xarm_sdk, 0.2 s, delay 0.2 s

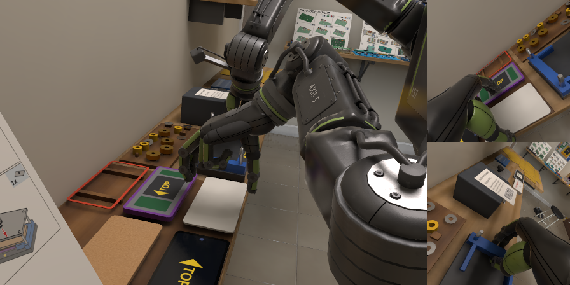R 432 -147 32, 7 -2 -100, -5 -100 1, 15, tips 14 31 125, 24 61 126, 6 63 126, -10 43 56, -22 41 51. L 406 158 55, 3 0 -100, -100 1 -3, 84, tips 15 3 125, 23 -96 126, 7 -96 125, -10 -40 66, -21 -39 60. Base. Camera 330 717 327, 15 -92 -35, -98 -20 10
right.set_servo_cartesian([431.5, -146.5, 32.4, 179.3, -4.0, -3.1])
right.set_gripper_position(136)
right.move_thumb(14.2, 31.5, 124.6)
right.move_index(24.3, 61.2, 125.8)
right.move_middle(6.3, 62.5, 125.6)
right.move_ring(-10.4, 43.2, 55.6)
right.move_little(-21.9, 41.4, 50.8)
left.set_servo_cartesian([405.9, 157.7, 54.5, -178.0, -0.2, -90.8])
left.set_gripper_position(745)
left.move_thumb(14.7, 2.9, 124.8)
left.move_index(23.3, -96.0, 125.6)
left.move_middle(6.7, -96.5, 125.4)
left.move_ring(-9.7, -40.3, 65.8)
left.move_little(-20.9, -38.5, 59.5)
base.move(0.0, 0.0, 0.0)

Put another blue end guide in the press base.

right.set_servo_cartesian([431.2, -146.0, 32.4, 179.3, -4.1, -3.1])
right.set_gripper_position(157)
right.move_thumb(14.2, 29.3, 124.6)
right.move_index(24.3, 63.4, 125.8)
right.move_middle(6.3, 64.6, 125.7)
right.move_ring(-10.6, 43.5, 55.3)
right.move_little(-21.5, 41.4, 50.9)
left.set_servo_cartesian([405.7, 157.7, 54.7, -178.0, -0.2, -90.8])
left.set_gripper_position(744)
left.move_thumb(14.8, 2.8, 124.8)
left.move_index(23.3, -96.2, 125.6)
left.move_middle(6.7, -96.7, 125.4)
left.move_ring(-9.8, -40.3, 65.8)
left.move_little(-20.7, -38.5, 59.5)
base.move(0.1, 0.0, 0.0)
